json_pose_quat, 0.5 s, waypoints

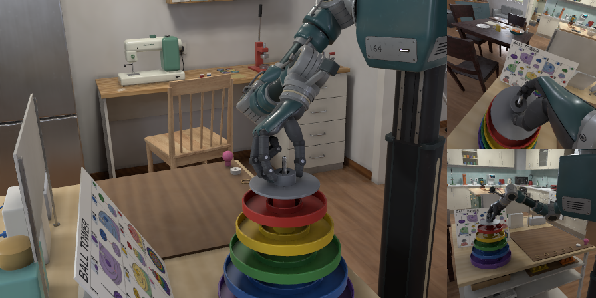R 562 78 277, 16 38 -91, 93 -38 1, 39, tips 16 19 124, 24 73 126, 7 73 125, -10 43 56, -22 42 51. Base. Camera 1191 636 616, -62 -71 -33, -74 67 -5
{"arm": {"position": [0.562, 0.078, 0.277], "rotation": [0.116, -0.810, -0.547, -0.178], "gripper": 0.039, "thumb": [0.016, 0.019, 0.124], "index": [0.024, 0.073, 0.126], "middle": [0.007, 0.073, 0.125], "ring": [-0.010, 0.043, 0.056], "little": [-0.022, 0.042, 0.051]}, "base": [0.000, 0.000, 0.000]}

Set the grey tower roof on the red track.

{"arm": {"position": [0.554, 0.059, 0.297], "gripper": 0.062, "thumb": [0.015, 0.010, 0.124], "index": [0.024, 0.084, 0.125], "middle": [0.006, 0.088, 0.125], "ring": [-0.010, 0.041, 0.063], "little": [-0.022, 0.039, 0.056]}}
